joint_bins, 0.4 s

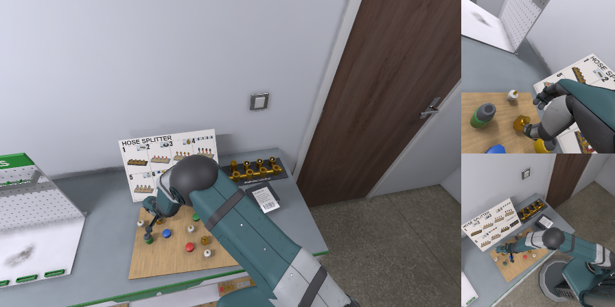R joints -47 61 93 -16 0, 479 475 87, 6 6 -100, 68 73 9, 43, tips 15 18 124, 24 76 125, 7 76 125. Torso joints 835. Base. Camera 20 172 928, 69 -1 -73, -2 -100 0

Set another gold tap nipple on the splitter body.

128 148 117 119 128 115 128 128 128 128 128 128 128 128 128 128 128 128 128
